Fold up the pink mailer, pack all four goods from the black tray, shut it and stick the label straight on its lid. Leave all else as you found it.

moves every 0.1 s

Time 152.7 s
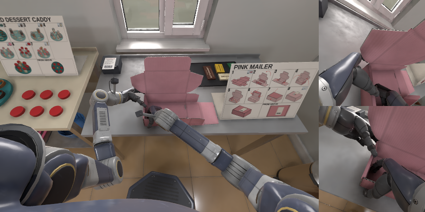C557 R488663333466594494501506600064t516507624i523588626m507585625r490541564l478539558e569627263 L481647358591540489503468405090t503505623i523407627m506394625r490459566l479461559e455633265 E510557

R522470495499494501500e515498495 L461490499507500500500t500501500i500495499
R524464496e515496501 L458491497506500500500t506505501i500491499
R523462497t500498500i501501500m500504500r500500502l501500501e513495504 L458494496504499500500t509506501i500490498
R522461498 L458496496502497500500t511505500i500493498
R524467500502497499500l500500501 L467494490503499503500t507489501i500509500m500508500
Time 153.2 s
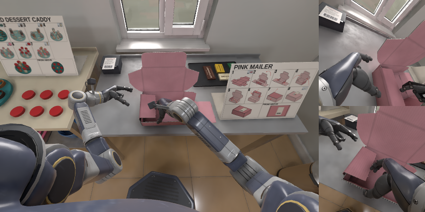C557 R500644331466594492495507600067t515506624i524588626m507587625r491541566l479539559e576625263 L458643357591541495505476403096t511511623i524396625m506394625r490459566l479461559e453632270 E510557

R528480502505494498500 L484489481507503509500t504485501i500513501m500512500
R531488504506492497500 L496486474509507512500t501486501i500513500m500512500
R531491504507491497500 L499485471509508513500t501487500i500511500m500512500
R531491504507491497500e516498487 L499486473509508513500t500486500i500511500m500512500
R531492504507491497500e516497487 L500488474509508513500t500487500i500512500m500512500
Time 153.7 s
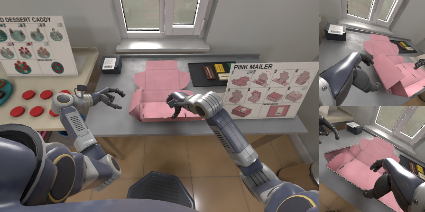C557 R517636334471596498481496598068t515506624i524588626m507588625r490541566l478539559e583625257 L452637344579561494498492400059t515489624i523416626m506412625r490459566l479461559e452633264 E510557

R529493504507491497500e514497488 L506490476508506514500t500489500i500511500m500512500
R525494503506490497500 L516492479505504515500t500492500i500510500m500512500
R523496502505490497500 L526494483503502516500t500498500i500506500m500507500
R522497502505490497500 L535497487502500517500t500498500i500504500m500505500
R522497501505489496500 L540498489501499517500t500498499i500503499m500502499
